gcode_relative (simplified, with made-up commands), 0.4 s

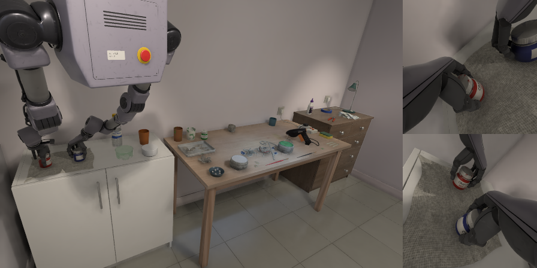R 534 2 91, 0 0 -100, 74 67 0, 51, tips 15 13 125, 23 78 125, 5 80 125, -13 71 122, -33 72 109. L 579 149 90, 0 0 -100, -93 36 0, 51, tips 15 -13 124, 23 -78 126, 5 -80 125, -13 -71 122, -33 -72 109. Base. Camera -703 337 730, 63 -68 -38, -71 -70 7

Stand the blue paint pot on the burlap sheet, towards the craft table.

T1 G91 G1 X0.5 Y0.3 Z23.5 A0.0 B0.0 C0.0 S65.2
T1 M100 (thumb) 0.0 -9.5 -0.1
T1 M100 (index) 1.2 10.0 0.1
T1 M100 (middle) 0.0 9.8 0.1
T1 M100 (ring) -1.2 12.8 0.1
T1 M100 (little) -2.4 11.7 0.0
T2 G91 G1 X0.3 Y0.1 Z22.5 A0.0 B0.0 C0.0 S64.6
T2 M100 (thumb) 0.0 9.5 -0.1
T2 M100 (index) 1.2 -10.0 0.1
T2 M100 (middle) 0.0 -8.9 0.2
T2 M100 (ring) -1.1 -11.6 0.0
T2 M100 (little) -2.4 -11.7 0.0
